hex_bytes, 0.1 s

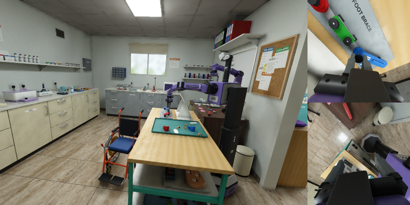R 853 62 1855, 0 100 0, 75 0 -66, 94. L 233 440 1754, 0 100 1, -64 0 77, 24. Base. Camera 523, 1 22 98, 100 -5 0

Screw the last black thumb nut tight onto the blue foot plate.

8008008008008008000007FC7FA849801800851FFF800800800
